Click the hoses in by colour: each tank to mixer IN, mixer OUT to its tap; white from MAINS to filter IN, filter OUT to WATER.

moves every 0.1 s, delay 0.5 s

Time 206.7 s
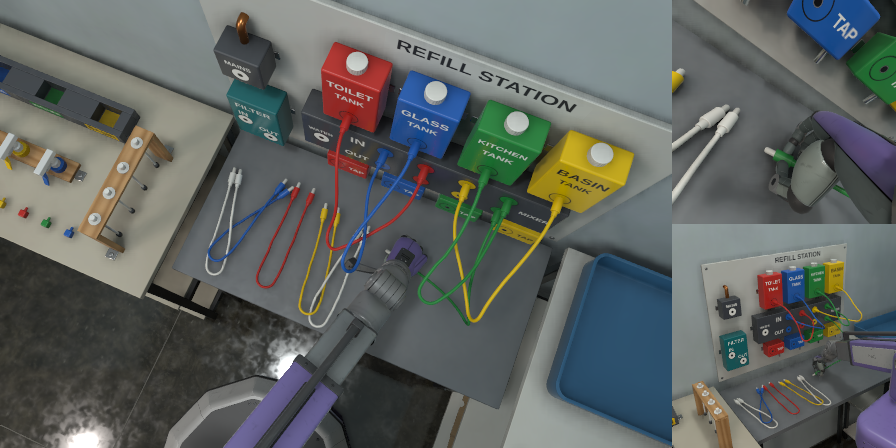C576 R531820310497600502557500582000t518535605i519557603m506533580r492530573l483530563e506760265

R516488501510528504500m500499496r500500496
R517489501510528502500t504519485i504482487m500500497r500500496l500501499
R519493502508528501500t504522482i504480484
R521498504506529500500t504524480i505478482m500501498r500501498
R522503507504529498500t505526477i506477480m500501499r500501498
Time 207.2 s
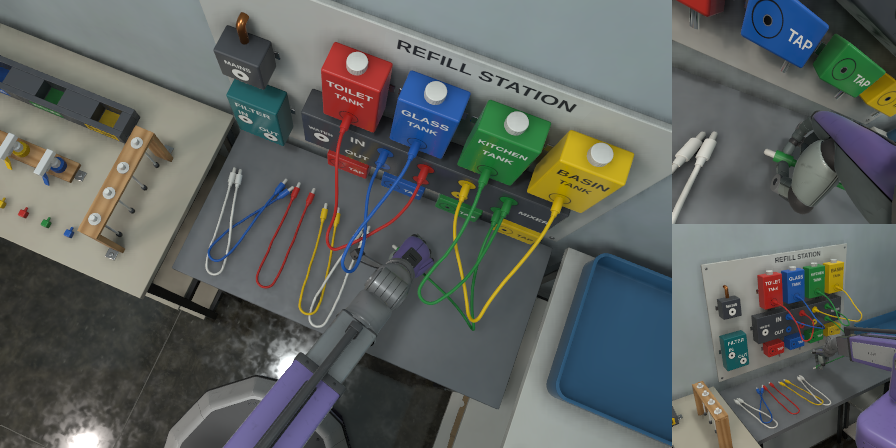C576 R535812311491599514578498562000t517536605i519557603m507532574r492528567l484530558e505755265

R521506509502529494500
R519504509500527488500
R515499507499524482500
R510491505498519477500
R504483503496514474500
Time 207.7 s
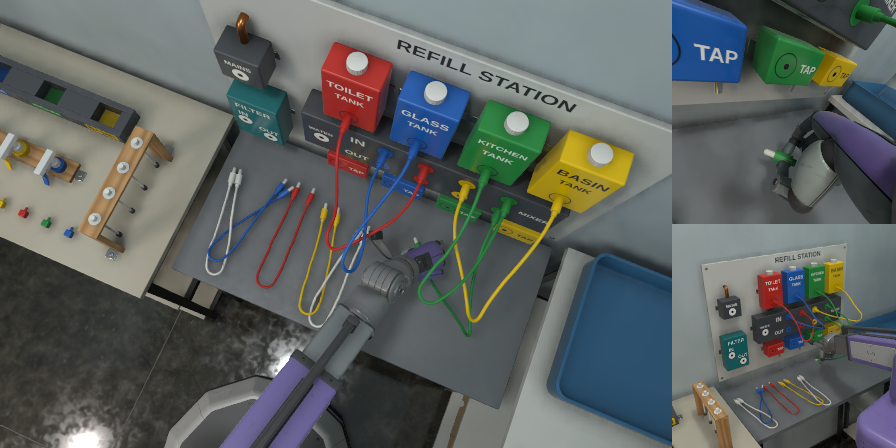C576 R545809312500595530598495517000t517536605i519557603m507532570r492528564l483531556e504756271

R499474501494510471500
R495468499493508470500
R492465498493506471500
R490464498493504472500
R492469501493503476500
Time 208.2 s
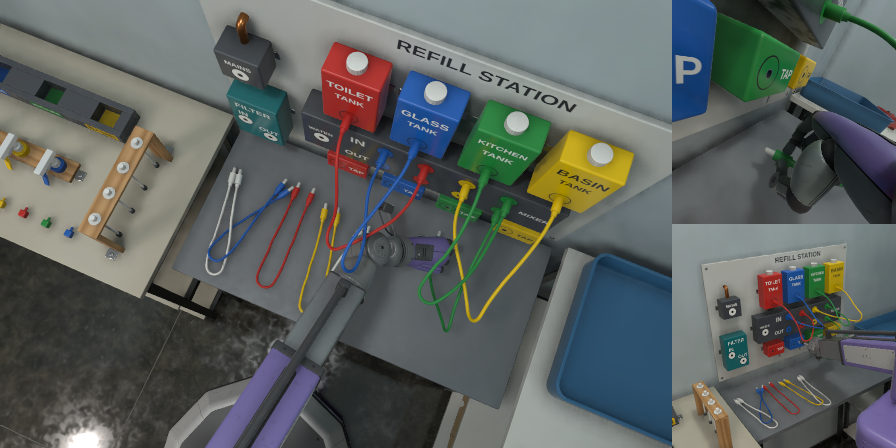C576 R554808316536590524592469478000t519536605i519557603m507532569r492529564l483531556e497764287

R496477507495502482500
R500486510497502489500
R502494510
R503498506499501498500
R502500502
